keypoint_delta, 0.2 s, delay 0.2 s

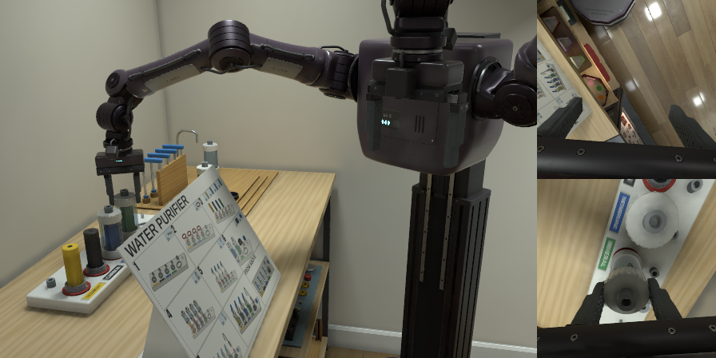R -369 439 1174, 0 100 0, -98 1 -20, 52. L 192 185 670, 0 100 0, 68 0 -74, 110. Base. Camera 1363, -1 32 95, 100 2 0

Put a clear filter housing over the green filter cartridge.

R501505500490499497509499501 L500500500 B500500500
